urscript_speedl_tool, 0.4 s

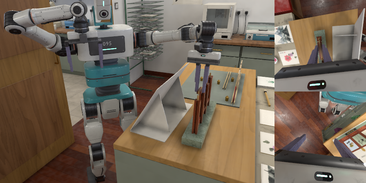R -250 335 1016, 0 100 0, 96 0 28, 128. L 266 417 906, -5 99 -12, -90 1 44, 19. Base. Camera 663, -1 42 91, 100 3 0

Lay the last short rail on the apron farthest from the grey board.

speedl(in_tool([0.000, 0.000, 0.000, 0.00, 0.00, 0.00]), a=5) # right
rq_move(0) # right
speedl(in_tool([-0.009, 0.000, 0.041, 0.00, 0.00, 0.00]), a=5) # left
rq_move(255) # left
set_base([0.000, 0.000, 0.000])
